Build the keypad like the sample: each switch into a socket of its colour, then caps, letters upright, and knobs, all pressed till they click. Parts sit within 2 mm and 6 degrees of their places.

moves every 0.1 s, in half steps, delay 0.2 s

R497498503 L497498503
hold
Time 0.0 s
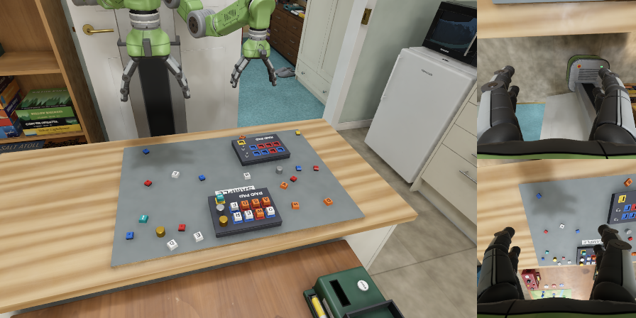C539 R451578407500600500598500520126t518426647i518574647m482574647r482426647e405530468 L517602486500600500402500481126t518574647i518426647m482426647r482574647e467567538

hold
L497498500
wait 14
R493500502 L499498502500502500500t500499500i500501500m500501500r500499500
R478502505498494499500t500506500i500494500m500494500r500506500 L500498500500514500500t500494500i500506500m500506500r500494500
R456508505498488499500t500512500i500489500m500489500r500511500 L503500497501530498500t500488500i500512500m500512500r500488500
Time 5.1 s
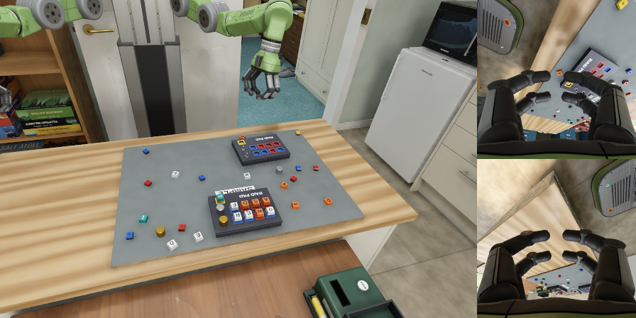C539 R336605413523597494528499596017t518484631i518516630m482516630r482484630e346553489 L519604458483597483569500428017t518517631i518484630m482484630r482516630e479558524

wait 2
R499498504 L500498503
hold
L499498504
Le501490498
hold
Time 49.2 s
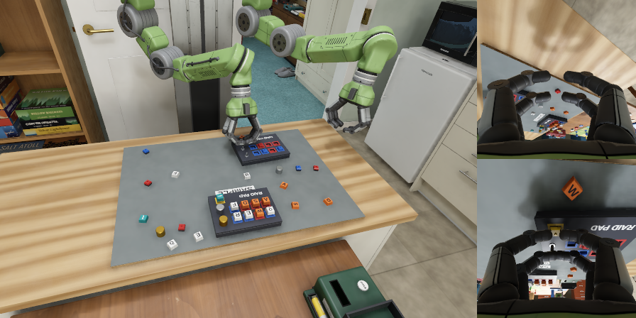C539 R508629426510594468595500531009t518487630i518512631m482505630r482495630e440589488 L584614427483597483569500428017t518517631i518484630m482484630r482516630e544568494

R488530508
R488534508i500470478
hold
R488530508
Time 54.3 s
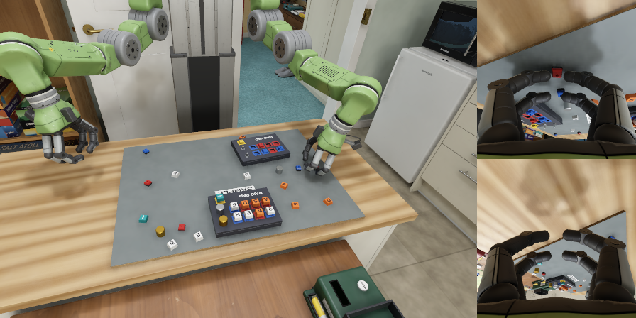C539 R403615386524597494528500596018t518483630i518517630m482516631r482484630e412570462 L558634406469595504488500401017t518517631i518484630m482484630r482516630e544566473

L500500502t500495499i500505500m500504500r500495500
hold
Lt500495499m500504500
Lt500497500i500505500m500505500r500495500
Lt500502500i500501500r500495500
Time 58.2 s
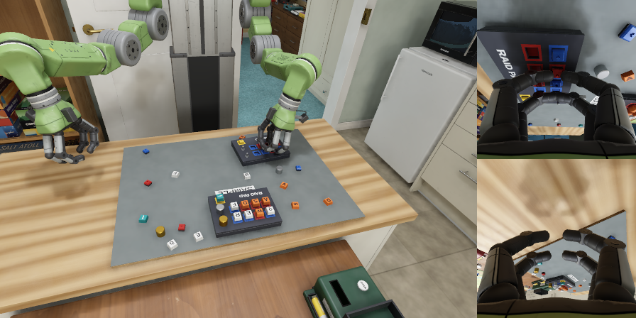C539 R403615386524597494528500596018t518483630i518517630m482516631r482484630e412569462 L526629419471595489533499406009t518513631i518488631m482494630r482506630e526578500

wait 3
L501508504t500486491i500521486m500521485r500479485
L501514506t500481486i500528478m500527477r500473477
L500522510
L499530514t500480486i500529478r500472476
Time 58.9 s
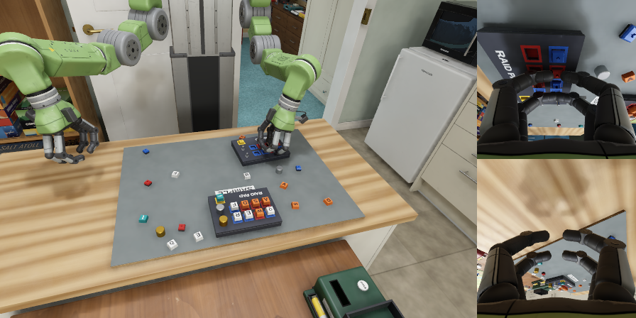C539 R403615386524597494528500596018t518483630i518517630m482516631r482484630e412569462 L526629419471595488533498405009t518513631i518488630m482494630r482506630e526578501

L499532514
L499534516i500528479r500473477
L499534516
hold
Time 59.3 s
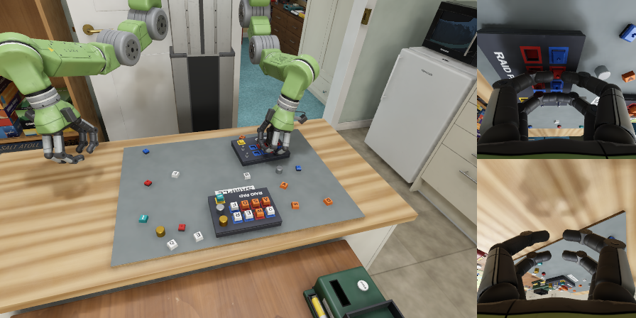C539 R402615386524597494528500596018t518483630i518517630m482516631r482484630e412569462 L526630419473595487532497405009t518513630i518488629m482495630r482505630e526579502

L500524510
L501512506
L502504502
L502500500
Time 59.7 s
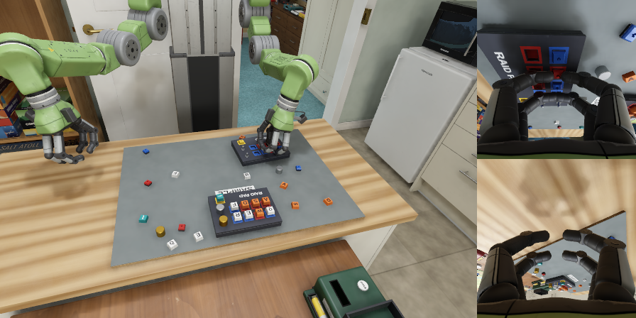C539 R403615386524597494528500596018t518483630i518517630m482516631r482484630e412570462 L526630419472595488532498405009t518513630i518488629m482495630r482505630e526579501

L502498502
hold
Lt500480485i500529477
hold
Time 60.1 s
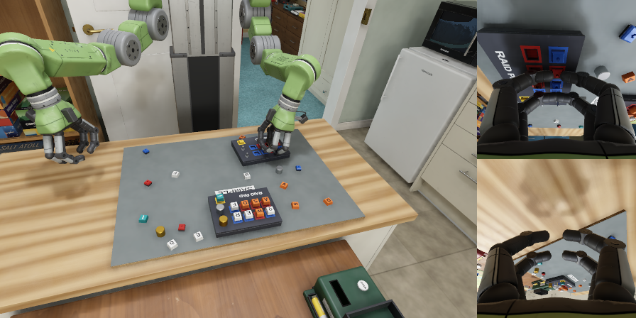C539 R403615386524597494528500596018t518483630i518517630m482516631r482484630e412570462 L526629419471595489533499405008t518512631i518488631m482495630r482505630e526578501

hold
Lt500489493i500517490m500515490r500484490
Lt501500500i500501500m500501500r500499500
Lt500501500i500499500m500499500r500501500
Lt500502500i500498500m500499500
Lt500503500i500497500m500499499r500501499
Lt500503500i500496500m500498499r500502499
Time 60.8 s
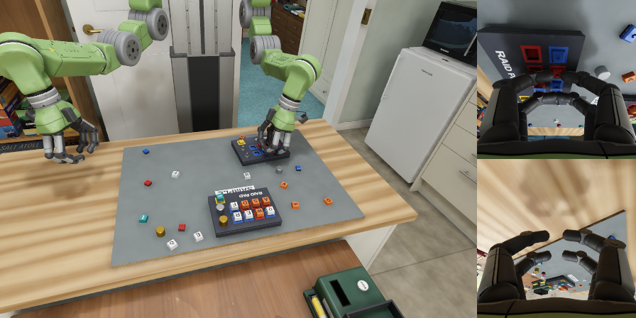C539 R403615386524597494528500596018t518483630i518517630m482516631r482484630e412569462 L526629419471595489533499405009t518513631i518488631m482493631r482507631e526578501

Lt500506500i500494500m500491500r500509500
Lt500502500i500497500r500509500
Li500499500
Lt500498500i500501500
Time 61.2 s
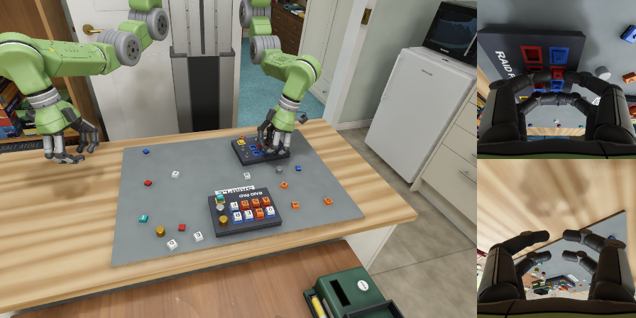C539 R403615386524597494528500596018t518483630i518517630m482516631r482484630e412569462 L526630419471595489533499406019t518518631i518483631m482488630r482511630e526578501

hold
hold
L500492502
L500478502
L516472489500508500500
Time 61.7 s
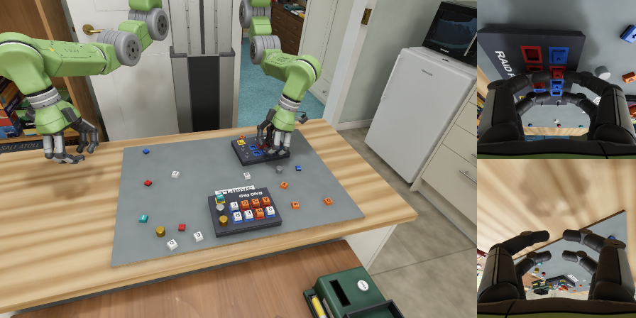C539 R403615386524597494528500596018t518483630i518517630m482516631r482484630e412569462 L526629419471595489533499406017t518517631i518483631m482484631r482516631e526578501

L543478466500522500500
L561490451502530500500
L565504448502534500500
L560514453500530500500
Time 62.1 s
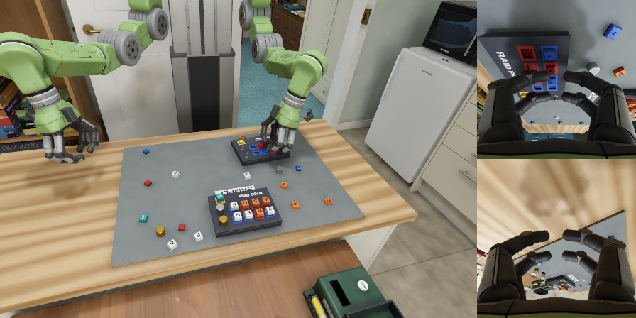C539 R403615386524597493528500596018t518483630i518517630m482516631r482484630e412570462 L532625414470595492523499403017t518517631i518483631m482484631r482516631e530574490

L548522464498524498500
L530526479498516498500
L514528492
L504524499
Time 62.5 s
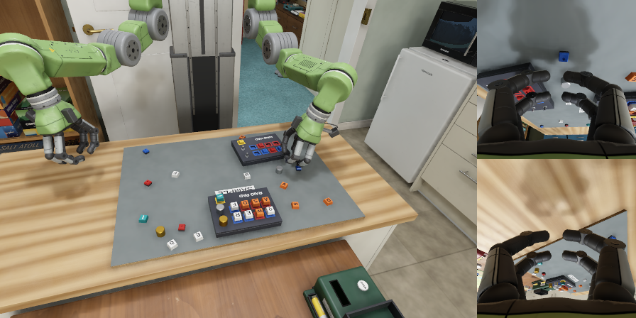C539 R403615386523597494528500596018t518483630i518517630m482516631r482484630e412570462 L543629405469595500502500400017t518517631i518483631m482484631r482516631e537569477

L502516502
L500508502
L500504502
hold
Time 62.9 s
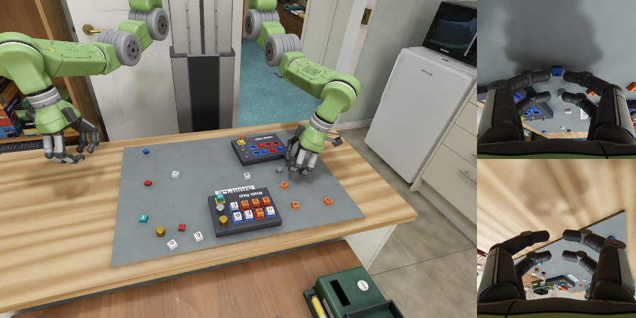C539 R403615386524597494528500596018t518483630i518517630m482516631r482484630e412569462 L545634404469595500501500400017t518517631i518483631m482484631r482516631e537571477

hold
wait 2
Lt500494500i500505500m500505500r500495500
L498500502500498500500
Li500505500m500505500r500495500
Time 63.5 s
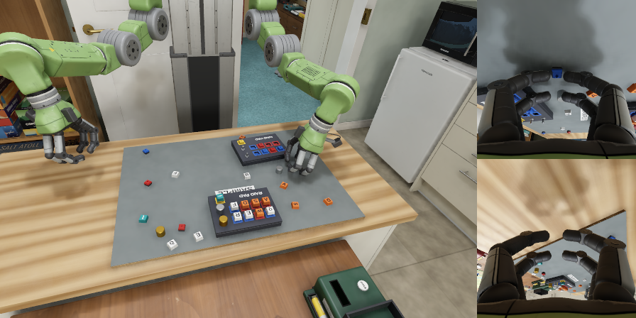C539 R403615386524597494528500596018t518483630i518517630m482516631r482484630e412569462 L545634404469595500501500400017t518516631i518483631m482484631r482516631e537571477

L500498502500498500500t500501500i500501500m500505500r500495500
Lm500505500r500495500
Lm500505500r500495500
Lm500505500r500495500
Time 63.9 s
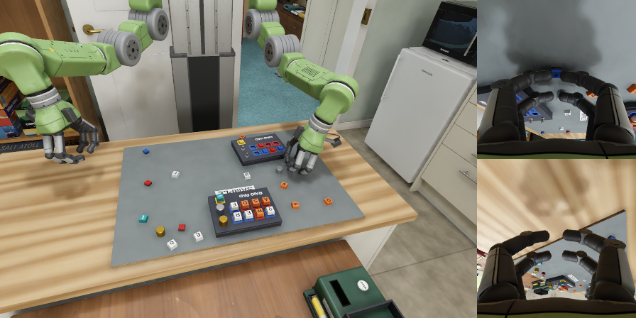C539 R403615386524597494528500596018t518483630i518517630m482516631r482484630e412569462 L544634404469595499502500400010t518513631i518487631m482490631r482510631e537571477

Lt500496498i500506497m500504497r500496497
Lt500497500i500503500m500503500r500498500
Lt500499500i500502499m500503499r500498499
L500490502t500496497i500507496m500507496r500493496
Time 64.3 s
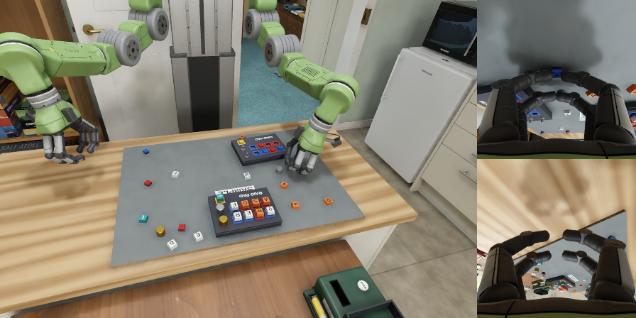C539 R403615386524597494528500596018t518483630i518517630m482516631r482484630e412569462 L544634404469595499502500400009t518513631i518488631m482494631r482506630e537571477

L497480504t500492495i500512493m500512492r500488492
L480466508500494500500t500491494i500514491m500514490r500486491
L460460517500488500500
L434462526500482500500t500490494i500515491r500486492
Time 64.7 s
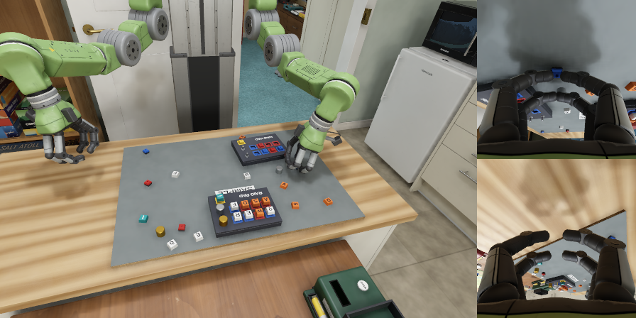C539 R403615386524597494528500596018t518483630i518517630m482516631r482484630e412569462 L544631404469595499503500400009t518512631i518488631m482495630r482506630e536570478

L416470533500478502500
L416480533500478502500
L423488530502478500500
L434496524502482500500
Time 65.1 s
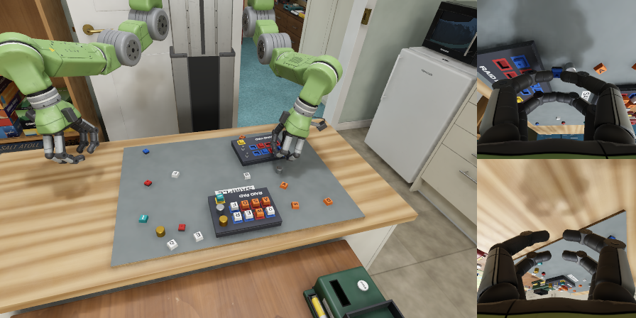C539 R403615386524597494528499596018t518483630i518517630m482516631r482484630e412569462 L529624409470595494517499401009t518512631i518488631m482495630r482505630e528574489

L447504520502486502500
L462510515500490502500
L476514510500492502500
L489514506
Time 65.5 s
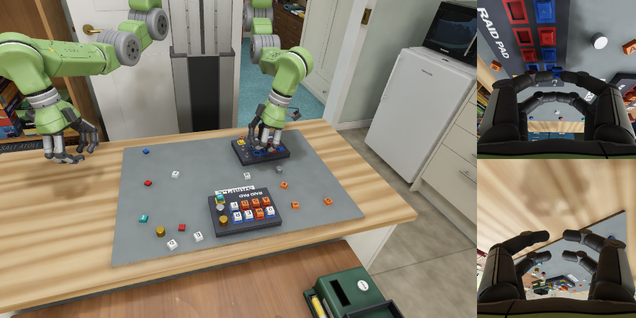C539 R403615386524597494528499596018t518483630i518517630m482516631r482484630e412569462 L516623414471595491529500404009t518512631i518488631m482495630r482505630e524577496

L497510504
hold
hold
hold
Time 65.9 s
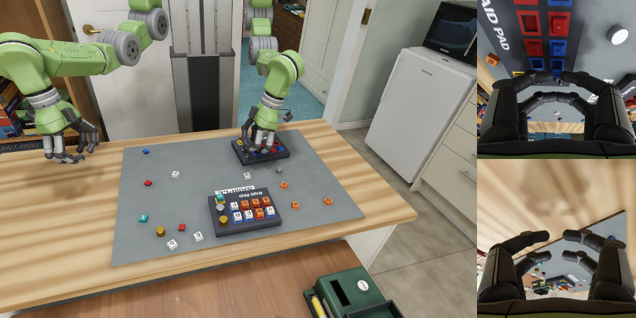C539 R403615386524597494528500596018t518483630i518517630m482516631r482484630e412569462 L513626415471595490532500405009t518512631i518488631m482495630r482505630e524578497

hold
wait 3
L504504503494498499500
L504508503490496498500
L502510502
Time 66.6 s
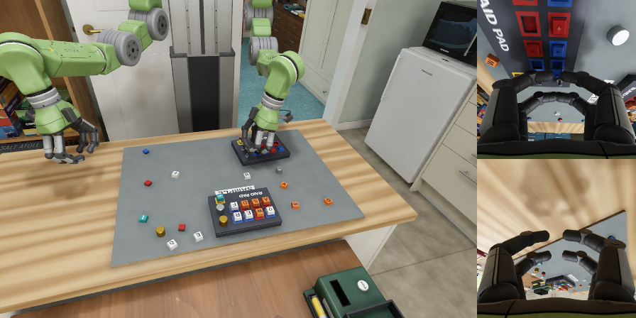C539 R403615386524597494528500596018t518483630i518517630m482516631r482484630e412569462 L513626414471595489532499405009t518512631i518488631m482495630r482505630e524579498

L502506502
L502508502
L502508502
hold
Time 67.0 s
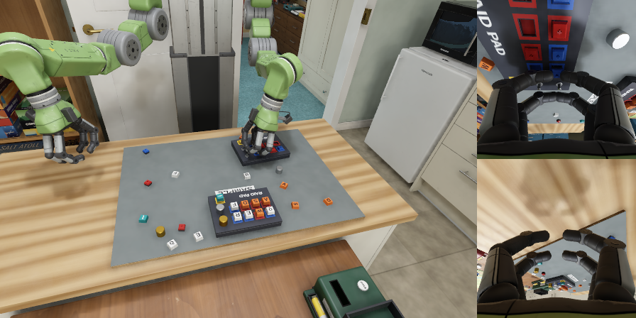C539 R403615386524597494528500596018t518483630i518517630m482516631r482484630e412569462 L514628415472595486534496406009t518512631i518488631m482495630r482505630e524580500

L502500502
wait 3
L500496502
L500492502
L502488502
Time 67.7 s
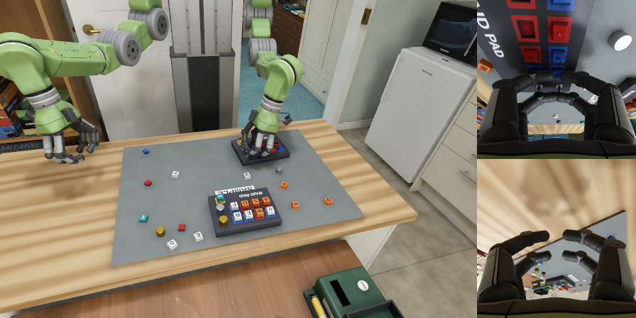C539 R403615386524597494528500596018t518483630i518517630m482516631r482484630e412570462 L514629415472595486534496406009t518512631i518488631m482495630r482505630e524581500

L502488502
hold
hold
hold
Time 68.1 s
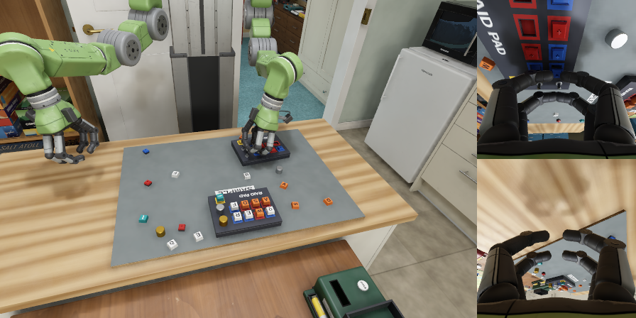C539 R403615386524597494528500596018t518483630i518517630m482516631r482484630e412569462 L514627415472595486534496406009t518512631i518488631m482495630r482505630e524580500

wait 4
L500500502498498500500
L500500502496498499500
L502504502
L502506502
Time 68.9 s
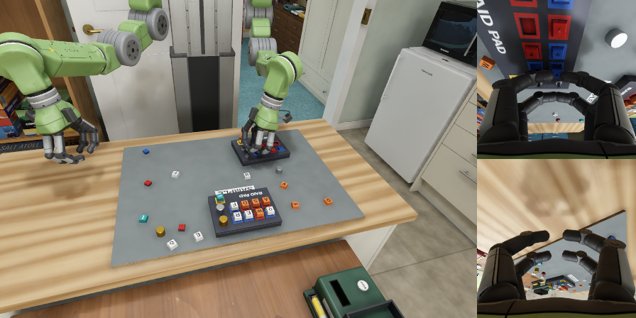C539 R403615386524597494528500596018t518483630i518517630m482516631r482484630e412569462 L513627415472595484534495406009t518512631i518488631m482495630r482505630e523580500

L502508500
L502506500
L502504502
hold
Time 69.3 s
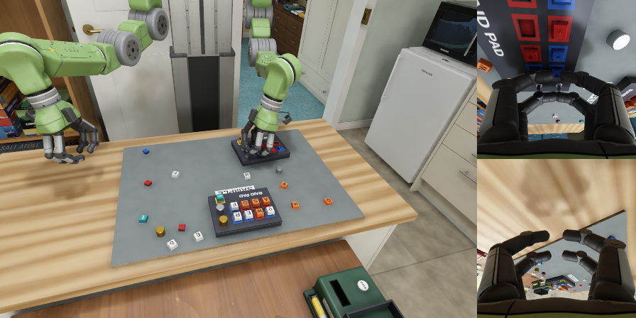C539 R403615386524597494528500596018t518483630i518517630m482516631r482484630e412569462 L514629415472595484534494406009t518512631i518487631m482495630r482505630e523581501

hold
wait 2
L501508504t500485490i500521486m500520485r500480486
L501514506t500480485i500528479m500527478r500474479
L500522510m500527477r500474478
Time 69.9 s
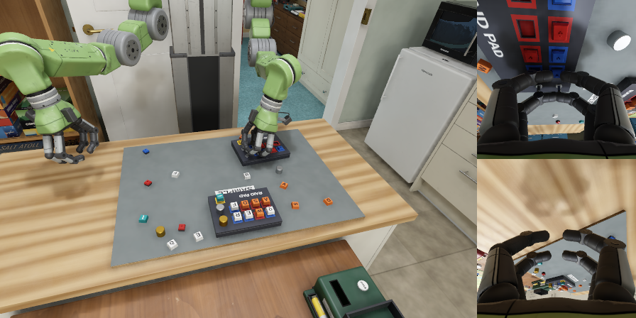C539 R403615386524597494528500596018t518483630i518517630m482516631r482484630e412569462 L514629415472595484534494406009t518512631i518487631m482495630r482505630e523581501

L502530513i500529479r500473478
L501534515i500529478m500527477
L503534517i500529479
L503534515
